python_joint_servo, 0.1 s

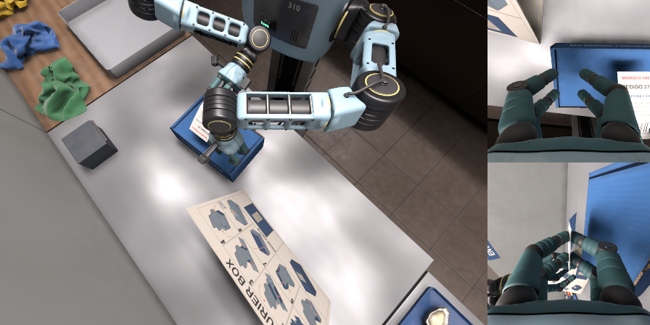R joints 105 16 -105 134 -145 111 120, 439 -31 1002, 92 -9 -37, -37 4 -93, 0, tips 19 -4 130, 19 7 130, -19 5 130, -19 -6 130. L joints 105 23 -96 80 -77 92 -39, 520 81 975, 0 0 -100, -9 -100 0, 29, tips 18 23 131, 19 -22 131, -19 -23 131, -19 23 131. Torso joints 627. Base. Camera 680 253 1577, -24 -19 -95, -55 83 -2
right.servo_j([1.825, 0.272, -1.836, 2.338, -2.529, 1.933, 2.099])
right.gripper.move(0.000)
right.move_thumb(0.019, -0.004, 0.130)
right.move_index(0.019, 0.007, 0.130)
right.move_middle(-0.019, 0.005, 0.130)
right.move_ring(-0.019, -0.006, 0.130)
left.servo_j([1.826, 0.404, -1.676, 1.397, -1.345, 1.607, -0.681])
left.gripper.move(0.029)
left.move_thumb(0.018, 0.023, 0.131)
left.move_index(0.019, -0.022, 0.131)
left.move_middle(-0.019, -0.023, 0.131)
left.move_ring(-0.019, 0.023, 0.131)
torso.move(0.627)
base.move(0.000, 0.000, 0.000)

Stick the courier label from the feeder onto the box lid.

right.servo_j([1.822, 0.289, -1.842, 2.323, -2.516, 1.887, 2.068])
right.move_thumb(0.019, 0.011, 0.122)
right.move_index(0.019, -0.013, 0.118)
right.move_middle(-0.019, -0.016, 0.117)
right.move_ring(-0.019, 0.014, 0.119)
left.gripper.move(0.030)
left.move_index(0.019, -0.023, 0.131)
